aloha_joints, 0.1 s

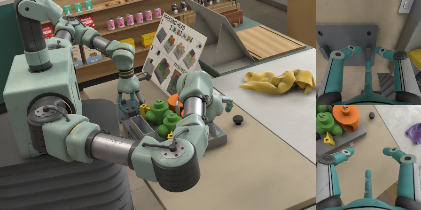R joints 87 45 -79 120 -118 72 -79, 500 -66 210, 32 55 -77, 74 -65 -15, 77, tips 0 -46 147, 41 24 147, -40 23 147. L joints 71 91 -91 136 -132 90 -21, 271 406 35, 0 0 -100, 75 -66 0, 38, tips 0 27 147, 24 -14 147, -23 -13 147. Torso joints 353. Base. Camera 231 -1276 950, 8 88 -48, 98 -15 -12
[1.234, 1.580, -1.590, 2.373, -2.297, 1.578, -0.365, 0.27, 0.000, 0.027, 0.147, 0.024, -0.014, 0.147, -0.023, -0.013, 0.147, 1.521, 0.779, -1.372, 2.086, -2.065, 1.259, -1.379, 0.54, 0.000, -0.046, 0.147, 0.041, 0.024, 0.147, -0.040, 0.023, 0.147, 0.353, 0.000, 0.000, 0.000]

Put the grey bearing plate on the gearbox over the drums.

[1.209, 1.572, -1.607, 2.362, -2.314, 1.539, -0.343, 0.21, 0.000, 0.022, 0.147, 0.020, -0.012, 0.147, -0.020, -0.011, 0.147, 1.520, 0.779, -1.372, 2.086, -2.064, 1.259, -1.379, 0.54, 0.000, -0.046, 0.147, 0.040, 0.023, 0.147, -0.040, 0.023, 0.147, 0.353, 0.000, 0.000, 0.000]
